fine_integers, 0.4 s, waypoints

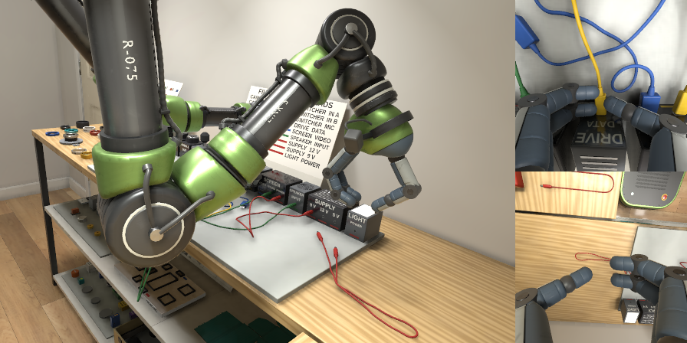R 371 -370 232, 0 0 -100, -18 98 0, 20, tips 0 -19 130, 12 18 131, -12 18 131. L 633 167 30, -1 -7 -100, 13 99 -7, 6, tips 0 12 128, 12 -11 131, -12 -12 130. Base. Camera -96 -604 447, 67 66 -33, 72 -69 7
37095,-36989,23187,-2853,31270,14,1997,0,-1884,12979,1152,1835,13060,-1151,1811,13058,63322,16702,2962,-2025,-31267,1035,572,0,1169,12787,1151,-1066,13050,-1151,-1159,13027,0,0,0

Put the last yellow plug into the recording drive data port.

37164,-36983,23168,-2854,31279,5,2033,0,-1940,13007,1151,1820,13070,-1152,1836,13096,64218,16722,3172,-2055,-31355,922,0,0,435,12326,1152,-287,12665,-1152,-343,12609,0,0,1
